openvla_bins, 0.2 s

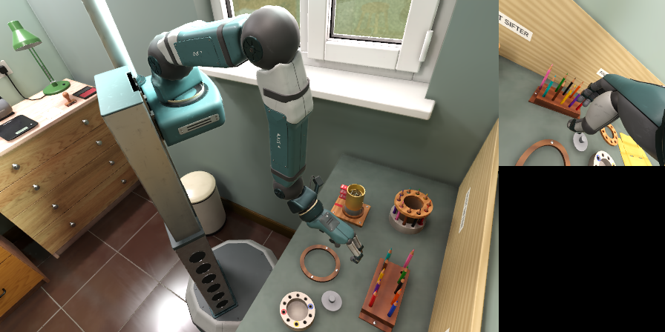R 254 219 754, 39 72 58, 59 29 -76, 41, tips 15 19 124, 21 75 125, 4 75 125. Base. Camera 850, -13 -71 -69

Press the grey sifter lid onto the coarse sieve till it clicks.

118 157 124 146 129 145 112 128 128 128 128 128 128 128 128 128 128 128 128
